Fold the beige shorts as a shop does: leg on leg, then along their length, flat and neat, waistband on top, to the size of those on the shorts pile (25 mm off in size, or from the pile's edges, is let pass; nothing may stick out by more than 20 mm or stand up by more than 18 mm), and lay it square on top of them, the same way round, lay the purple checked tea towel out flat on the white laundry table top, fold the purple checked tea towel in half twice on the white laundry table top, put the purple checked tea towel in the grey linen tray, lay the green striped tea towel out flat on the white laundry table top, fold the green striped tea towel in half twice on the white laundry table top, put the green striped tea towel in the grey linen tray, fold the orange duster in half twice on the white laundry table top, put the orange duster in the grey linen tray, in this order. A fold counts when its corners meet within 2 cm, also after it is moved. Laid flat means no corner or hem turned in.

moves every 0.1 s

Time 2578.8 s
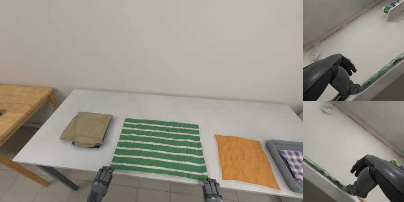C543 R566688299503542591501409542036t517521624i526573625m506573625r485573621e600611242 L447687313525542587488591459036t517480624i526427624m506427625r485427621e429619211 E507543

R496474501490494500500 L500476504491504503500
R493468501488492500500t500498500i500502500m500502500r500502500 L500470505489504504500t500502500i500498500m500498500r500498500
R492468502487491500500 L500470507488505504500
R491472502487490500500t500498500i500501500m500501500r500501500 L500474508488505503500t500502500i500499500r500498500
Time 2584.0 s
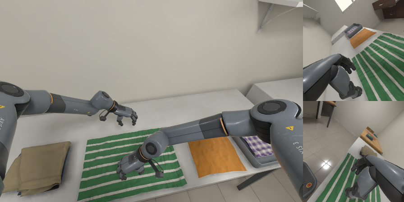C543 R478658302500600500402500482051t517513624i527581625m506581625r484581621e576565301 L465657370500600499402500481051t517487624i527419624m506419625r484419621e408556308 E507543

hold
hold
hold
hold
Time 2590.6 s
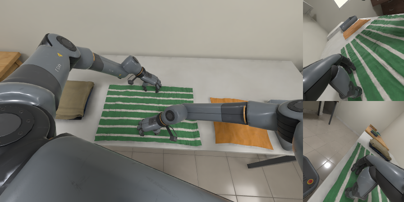C557 R497668308500600500400500505051t517513624i527581625m506581625r484581621e589572281 L501667378501600500400501506051t517487624i527419624m506419625r484419621e433563331 E521557

R500503500 L500502500
R500504499 L500503500
R500504499 L500502500500499500500
R500504499
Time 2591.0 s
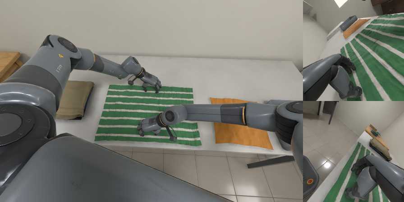C557 R497669308500600500400500505051t517513624i527581625m506580624r484581621e589573281 L501668378501600500400501505051t517487624i527419624m506419625r484419621e433564331 E521557

R500505499 L500501500
Rm500501500 L500502500
R501504499 L500503501
L500502501
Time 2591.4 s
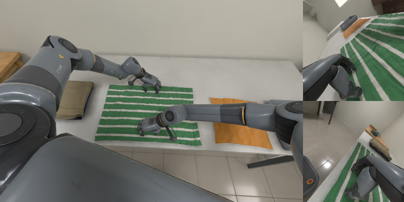C557 R497669308500600500400500505052t517512624i527580624m506580624r484581621e589574281 L501668378501600500400501505051t517487624i527419624m506419625r484419621e434565331 E521557

L500502500
L500503500
Rm500501501 Lm500499500
hold
Rm500502501 L499504500
Ri500501501
Li500500501
R500504500
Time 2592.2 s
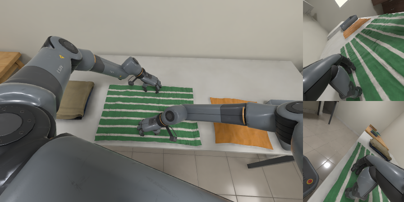C557 R497669309500600500400499506052t517513624i527581625m506581625r484581621e589574282 L501668378501600500400501505052t517487623i527419624m506419624r484419621e434565331 E521557

Ri500501500
hold
Rt501501500
Li500499500
R500504499500500500500 L499504500500500500500
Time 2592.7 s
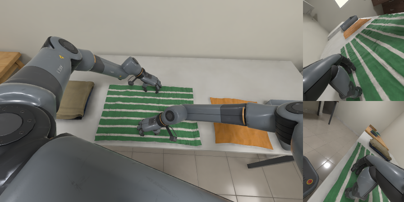C557 R497669309499600500400499505052t517512624i527580625m506581625r484581621e589574281 L501668378502600500400502505052t517487623i527420625m506419625r484419621e434565331 E521557

hold
Rm500502500
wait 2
Rt500503500i500499500m500499500r500495500 Lt500497500i500501500m500501500r500504500
R501504500t500507500i500496500m500498500r501494500 Lt501493500i500504500m500502500r501506500
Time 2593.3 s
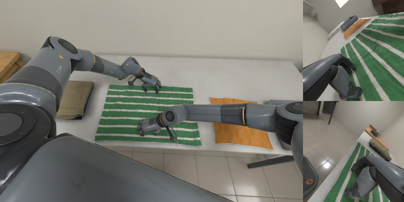C557 R497669308499600501400499506052t517512623i527580625m506582625r484580621e589574281 L501668378502600500400502505052t517487623i527420625m506419625r484420621e433565331 E521557

Rt501509499i500495499m500497499 Lt501492500i500505500
Li500505499m500502499
Rt501510499i500494499m500496500r500497500 Lt500491499i500506499m500504499r500503500
Rt500506500 Lt500494499i500504499r500503500
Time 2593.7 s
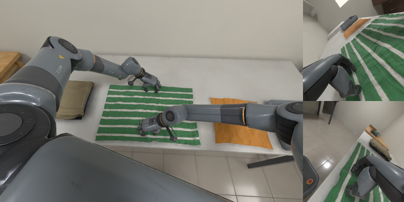C557 R497669308499600500400499506039t517521623i526575624m506578624r485574621e589574281 L501668378502600500400502505040t517481623i526426624m506422624r485426621e433565331 E521557

Rt500505500m500497500r500497500 Lt500494499m500503500
R500504500i500497500m500497500r500497500 Li500502500r500503500
Rm500497500r500497500 Lt500496500m500502500
Rt500501500r500497500 Lt500497500
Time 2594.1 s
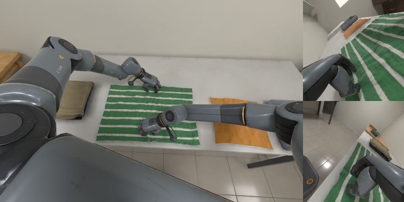C557 R497669308500600500400500506033t517523623i526572624m506574624r485571621e589574282 L501669378502600500400502505035t517478623i526427624m506425624r485429621e433565331 E521557

Rt500503500i500498500m500498500 Lt501494500i500503500m500503500r500502500
Rr500498500 L500504500t501493499i500504500
Rt500507499i500497500m500497500 Lt501491498i500506499m500503500r500502500
Ri500497500r500498500 Lt501492499m500503500r500503500
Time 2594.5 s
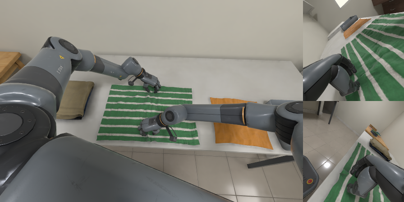C557 R497669309500600500400500506028t517526622i526570624m506572624r485568621e589574282 L501669378502600500400502505025t518471622i526431624m506428624r485431620e434565331 E521557

Rt501511498i500494499m500496499 L499504500t500494499i500505499m500503500
Rm500497500r500498500 Lt500497500i500503500m500503500r500503500
Rt501508499i500494500m500496500r500498500 L498504500t500496499i500504500m500503500r500503500
Rt500504499r500497500 Lt500498500
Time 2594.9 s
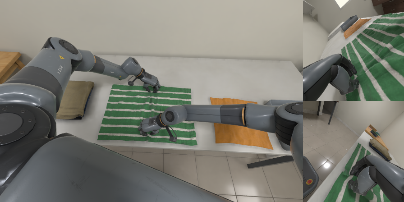C557 R497669308499600500400499506014t518535621i525564623m506568623r486566621e589574281 L501669378502600500400502505016t518466621i525435623m506432624r486435620e434566331 E521557

R501504500t500501500i500498500r500497500 Lt500499500m500502500r500502500
Rt499489503i501506501m500502501r500503500 Lt500502501i500500501r500502500
Rt499490503i501506502m500501502r500503500 L499505499i500500501
R502505500t499491502i501506502 Lr500502500
